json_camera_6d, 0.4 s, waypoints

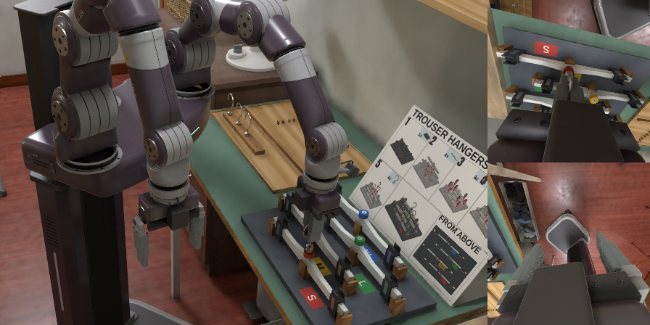R -135 156 1090, -6 84 54, -86 24 -46, 94. L 143 149 1263, -6 84 53, -41 -51 76, 7. Base. Camera 931, 6 -84 -53
{"right": {"position": [-0.135, 0.156, 1.090], "rotation": [0.515, 0.486, -0.706, -0.855, 0.235, -0.462], "gripper": 0.094}, "left": {"position": [0.143, 0.149, 1.263], "rotation": [-0.910, 0.173, -0.376, -0.410, -0.506, 0.759], "gripper": 0.007}, "base": [0.000, 0.000, 0.000]}

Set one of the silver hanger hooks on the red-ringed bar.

{"right": {"position": [-0.135, 0.156, 1.090], "rotation": [0.515, 0.486, -0.706, -0.855, 0.235, -0.462], "gripper": 0.094}, "left": {"position": [0.143, 0.151, 1.264], "rotation": [-0.910, -0.263, 0.319, 0.409, -0.465, 0.785], "gripper": 0.000}, "base": [0.000, 0.000, 0.000]}
